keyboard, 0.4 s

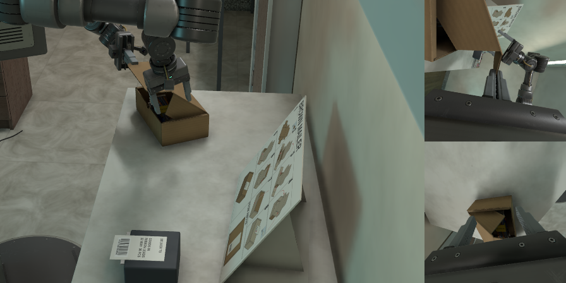R -83 854 1516, 15 96 23, -89 23 -39, 81. L -210 840 1721, 40 0 -91, 9 -99 4, 2. Base. Camera 1010, 2 54 84, 100 -3 0

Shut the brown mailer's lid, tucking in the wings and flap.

L> f7 i4 l9 z26
